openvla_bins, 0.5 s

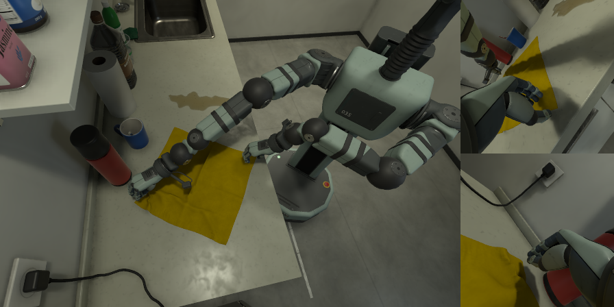R -296 139 723, -48 66 58, -68 13 -72, 0, tips 12 34 104, 18 42 106, 3 41 105, -10 43 102. L 88 11 841, -10 49 86, 99 5 9, 28, tips 13 -19 105, 18 -59 105, 3 -60 105, -10 -60 102. Camera 755, 7 -49 -87

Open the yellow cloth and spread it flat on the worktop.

128 129 128 128 128 128 0 128 128 128 128 128 128 128 128 128 128 128 128 128 128 128 128 128 128 88 128 128 128 128 128 128 128 128 128 128 128 128
